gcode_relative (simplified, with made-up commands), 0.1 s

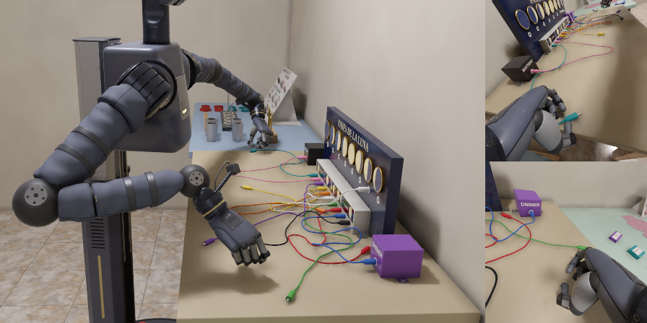R 335 -329 26, 22 26 -94, 77 -64 0, 10, tips 17 29 107, 18 65 107, 7 43 74, -10 40 66, -21 39 59. L 293 635 13, -25 -23 -94, -66 75 0, 12, tips 17 -28 106, 18 -66 108, 6 -43 74, -10 -40 66, -22 -39 60. Base. Camera 375 -1307 558, -6 95 -30, 100 8 2

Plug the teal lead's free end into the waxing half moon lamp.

T1 G91 G1 X0.0 Y0.0 Z0.0 A0.0 B0.0 C0.0 S9.7
T2 G91 G1 X-0.3 Y-0.7 Z-3.2 A0.0 B0.0 C0.0 S11.8
